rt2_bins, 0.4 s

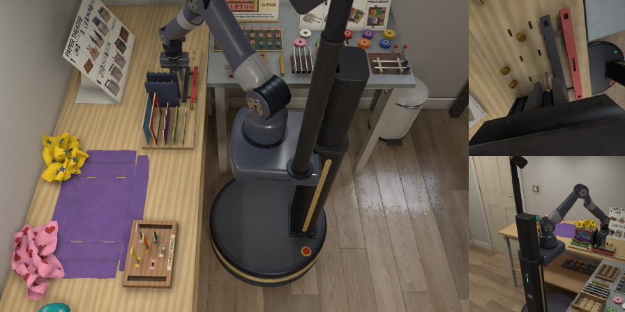R 428 -315 76, 0 1 -100, -100 -6 0, 22. Base. Camera 104 876 1293, 4 -56 -83, -100 -7 0

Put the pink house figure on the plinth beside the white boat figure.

0 128 128 124 128 128 128 205 128 128 128
